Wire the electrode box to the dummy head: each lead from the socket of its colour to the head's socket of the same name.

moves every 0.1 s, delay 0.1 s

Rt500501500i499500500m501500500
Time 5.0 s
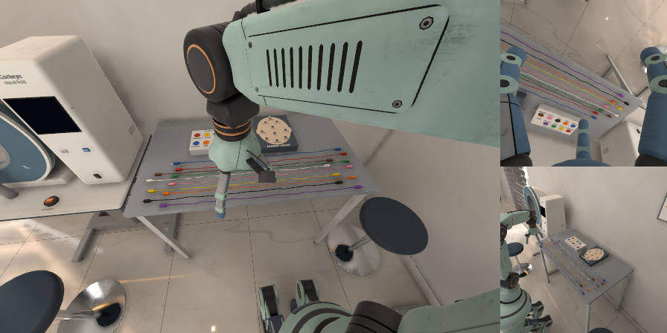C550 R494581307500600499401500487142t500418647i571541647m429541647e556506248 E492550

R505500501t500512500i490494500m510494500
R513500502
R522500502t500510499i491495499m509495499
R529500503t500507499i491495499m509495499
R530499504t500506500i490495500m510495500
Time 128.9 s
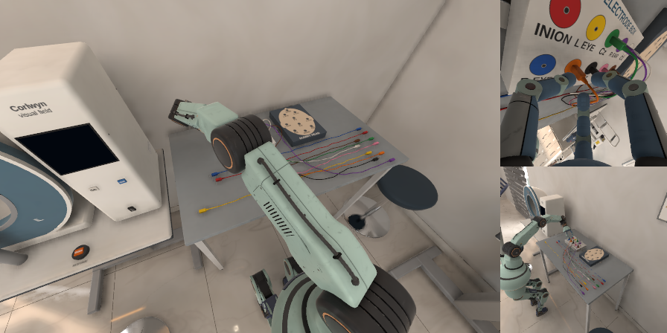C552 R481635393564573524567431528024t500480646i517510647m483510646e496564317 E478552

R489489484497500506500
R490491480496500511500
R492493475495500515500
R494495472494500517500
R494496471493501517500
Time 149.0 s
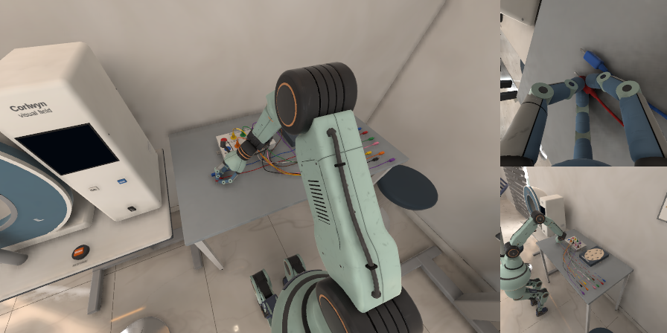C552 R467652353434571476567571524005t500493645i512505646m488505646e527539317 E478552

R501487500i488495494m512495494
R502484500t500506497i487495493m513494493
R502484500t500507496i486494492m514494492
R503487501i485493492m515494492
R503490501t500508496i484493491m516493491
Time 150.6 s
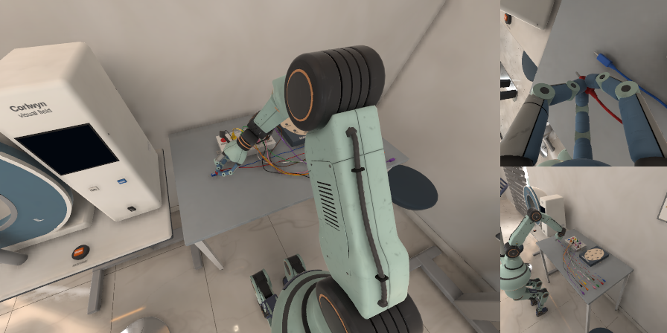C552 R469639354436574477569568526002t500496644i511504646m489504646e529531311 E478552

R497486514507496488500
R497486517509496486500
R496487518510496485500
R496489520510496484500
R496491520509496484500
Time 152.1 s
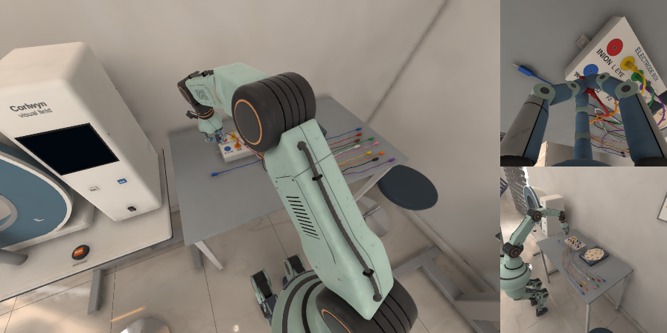C552 R466627385511598516580481557002t500496644i511504646m489504646e509541310 E478552

R497504520510496485500
R498505519509496485500
R498507517508496486500
R499508515508497488500m522493487
R500509512507497490500
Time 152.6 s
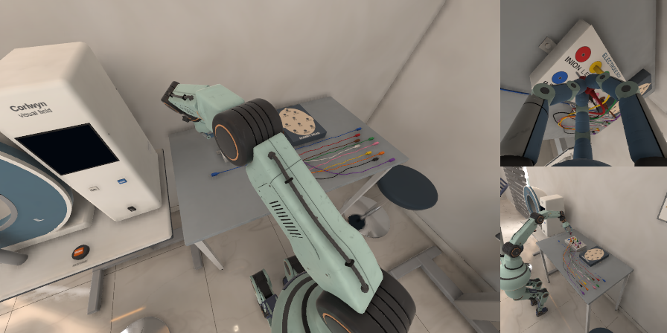C552 R465628397535587534566451557002t500496644i511504646m489504646e499555313 E478552

R500510510505497492500
R501511508503498495500
R502511506
R502508503501500499500
hold
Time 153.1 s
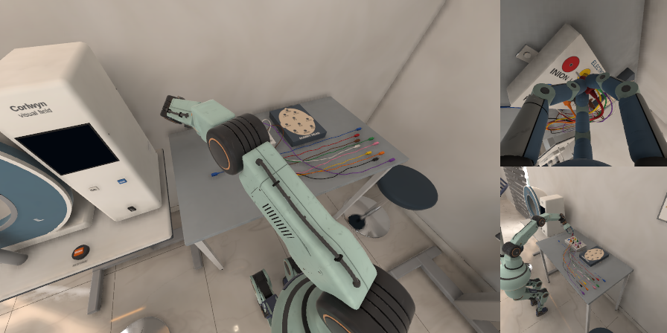C552 R465633403545578543555437555002t500496644i511504646m489504646e495563315 E478552

hold
R500500500
hold
R500502500
R500505499
R500506499
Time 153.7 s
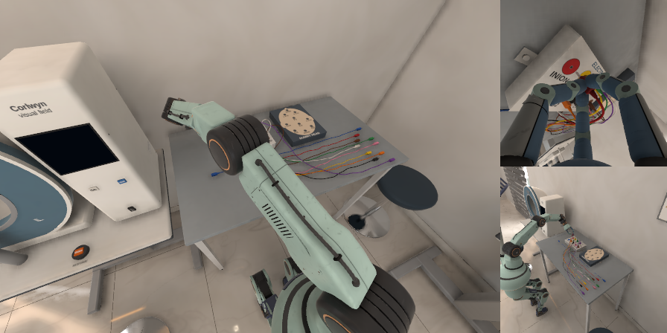C552 R466635403546577544555437554002t500496644i511504646m489504646e495564315 E478552

R499506500
R500506500
R500506500
R500506500
R500506500
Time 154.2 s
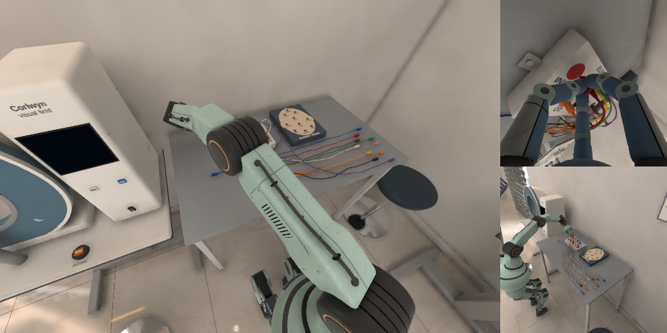C552 R466638403546577544555437554002t500496644i511504646m489504646e494565316 E478552

R500506500
R500507500t500507496i478492487m522493487
R500507501
R500508501
R500508500
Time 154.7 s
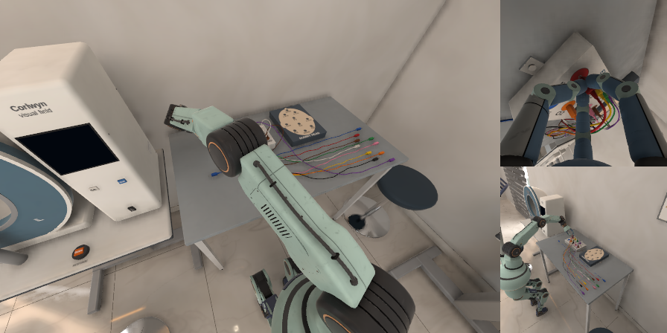C552 R465641403546577544555436554002t500497644i511505646m489505646e494566316 E478552

hold
R500505501499500500500
Rt500506497
hold
Ri478491486
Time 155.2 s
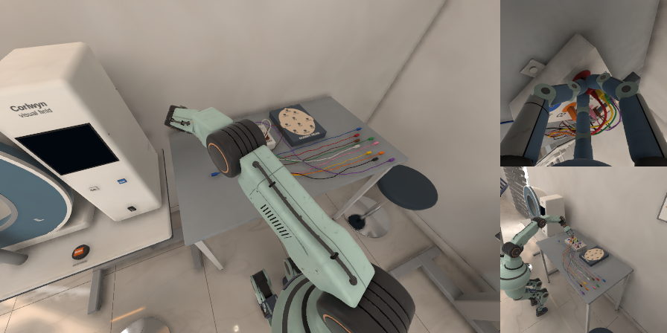C552 R465642403546577544555436554002t500497643i511505646m489505646e494567316 E478552

R500505501
R500506501
R501507500
Rt500505497
R500506501
hold
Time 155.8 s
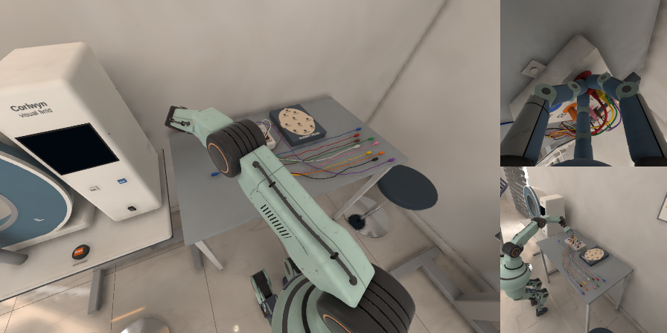C552 R465642403546577544555436554002t500498644i511506646m489506646e494567316 E478552

Rm523492486
hold
R500503501
R500499501
R500498501
hold
R500499500i477492486
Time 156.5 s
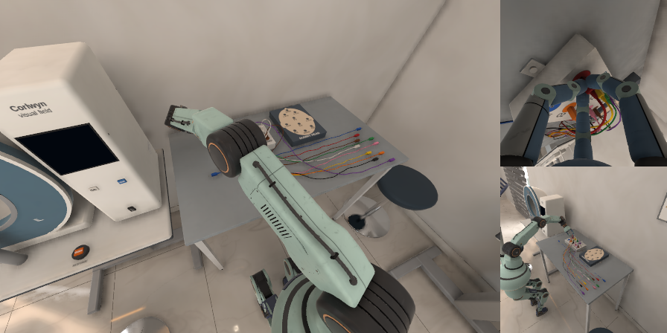C552 R465642403546577544555437554002t500497644i511505646m489505646e494567316 E478552

hold
Rm524493486
Rt500503499i488496494m513496494
Rt500501500i499500500m501500500
Rt500498500i502501500m498501500
Rt500496499i503502499m497502499
Rt500487500i507505499m493505499
Rt500486502i507505500m493506500
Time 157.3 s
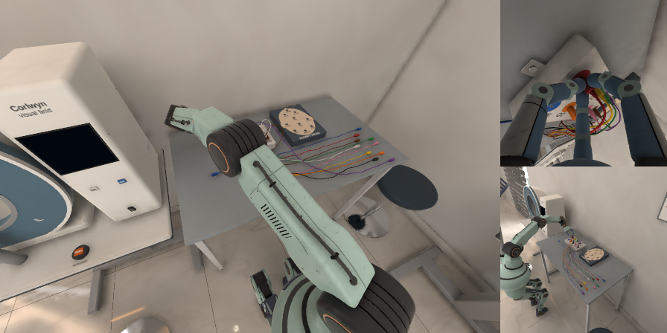C552 R465642403546577544555437554009t500493644i514506646m486506646e494566316 E478552

Rt500490502i503503500m497503500
hold
R500500500t500496502
R500498500t500495502i499500500m501500500
R499496499t500494502
R498494498
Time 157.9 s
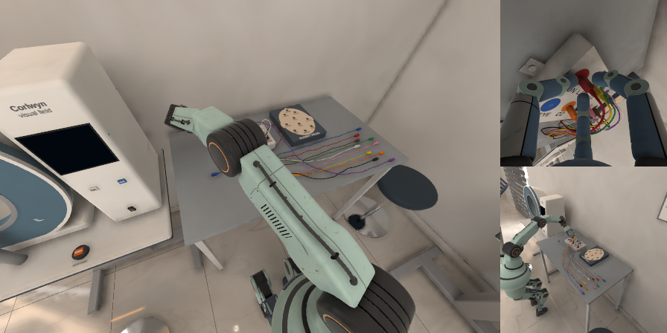C552 R466641403546577544555437554023t500482646i518510646m482510646e494566316 E478552

R496491495
R494489490499501501500t500501500
R494488487498502504500
R496490487496503508500
R499492487494504512500
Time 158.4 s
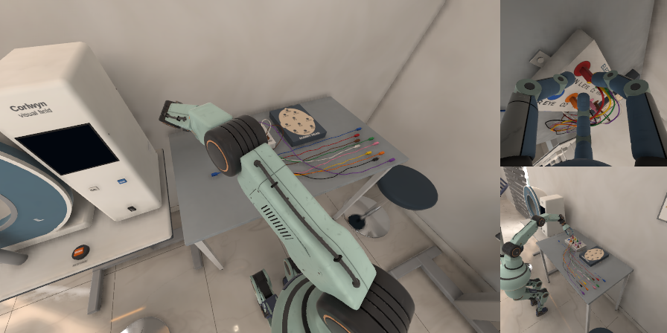C552 R463637400545578543556438555026t500479647i518510646m482510646e494562314 E478552

R502494486493505514500
R503494485492505515500
R503495484491505516500
R504496484491506516500
R505498484492506516500
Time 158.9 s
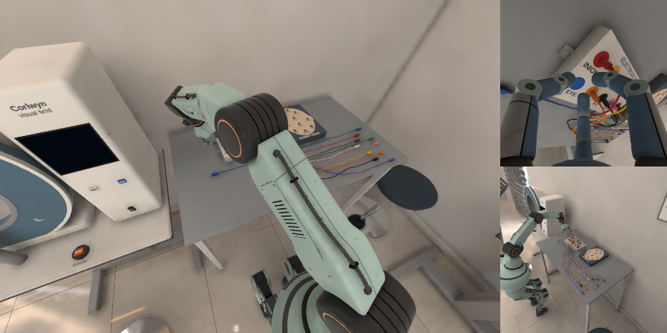C552 R463633391525593528575463555025t500479647i518510646m482510646e503549312 E478552

R506499484492505516500
R507499484491505517500
R507500484491506517500
R507501484491506516500
R507502484491505516500
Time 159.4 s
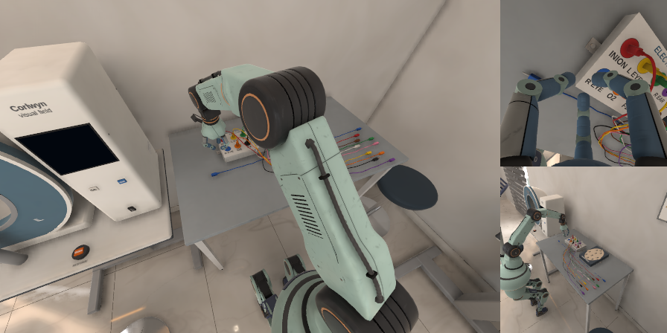C552 R466633381498599511587496550025t500479647i518510646m482510646e514537309 E478552

R508503485492505516500
R509504485492506516500
R508505484491506516500
R508506484491505516500
R508507485491505516500
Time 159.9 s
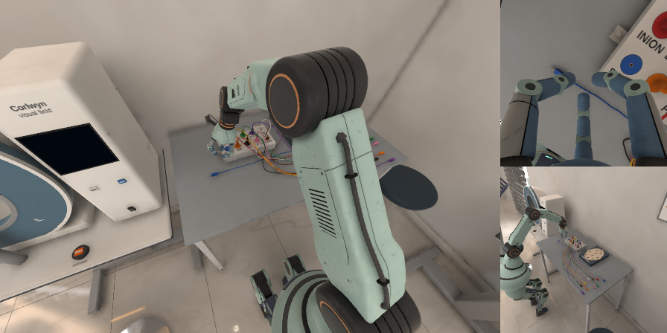C552 R469634372469595497588530538025t500479647i518510646m482510646e523531308 E478552

R507507486492505515500
R506508486492505515500
R506509487492505514500
R505509490493505512500
R503509492494504511500
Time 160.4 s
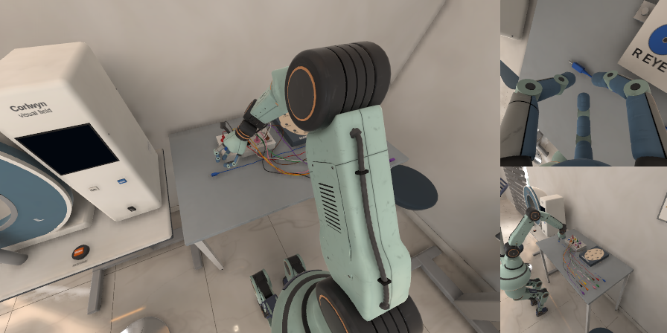C552 R472638364443581488578558524025t500479647i518510646m482510646e530530310 E478552

R502509493495503509500
R502510494497502507500
R500510495498501504500
R500509497
hold
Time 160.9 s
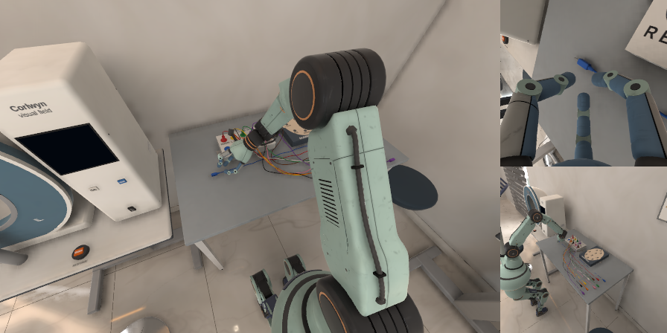C552 R472643361431571486570570515025t500479647i518510646m482510646e532534314 E478552

hold
hold
R495501500
R489503500
R483506500
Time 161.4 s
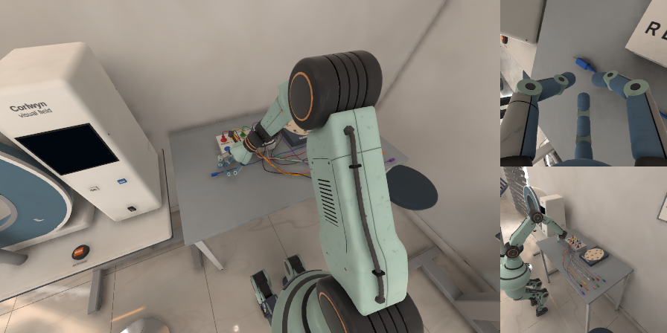C552 R472644361431571486570570514025t500479647i518510646m482510646e531534314 E478552

R481507499500500501500
R482508499
R483509499
R489512499
R496512499
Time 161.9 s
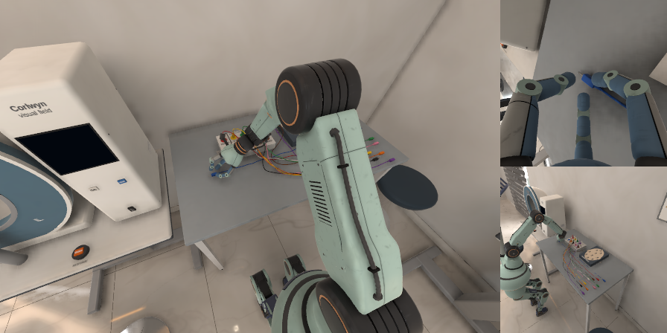C552 R462648360431571485569571514025t500479647i518510646m482510646e526538316 E478552

R500510500
R501507500
R500504500
hold
Ri500502501m500504501
